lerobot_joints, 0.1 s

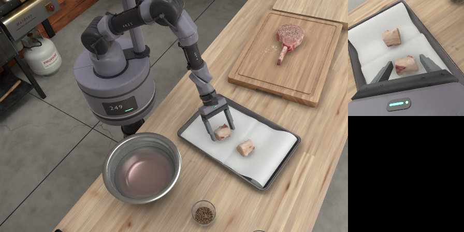R joints -60 56 111 -133 31 -26, 374 409 938, 54 20 -82, 35 -94 0, 88. Torso joints 290. Camera 1058 165 1994, -62 5 -79, 20 98 -10
{"j1.pos": -60.2, "j2.pos": 56.2, "j3.pos": 111.2, "j4.pos": -132.7, "j5.pos": 30.7, "j6.pos": -25.8, "grip.pos": 80, "t1.pos": 290.2}

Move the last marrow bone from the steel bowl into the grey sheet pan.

{"j1.pos": -60.4, "j2.pos": 55.8, "j3.pos": 111.6, "j4.pos": -132.5, "j5.pos": 30.8, "j6.pos": -25.9, "grip.pos": 80, "t1.pos": 290.2}
